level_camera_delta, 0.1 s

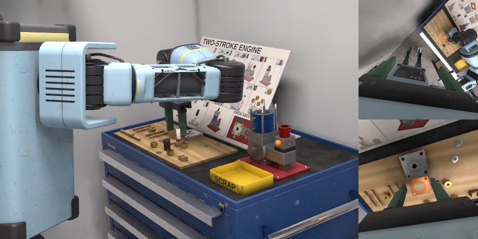R -38 517 1597, 0 100 0, 52 0 -85, 61. L -305 80 1588, 0 100 0, 93 0 -38, 110. Base. Camera 558, -2 29 96, 100 6 0

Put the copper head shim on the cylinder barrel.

R500505500 B500500500
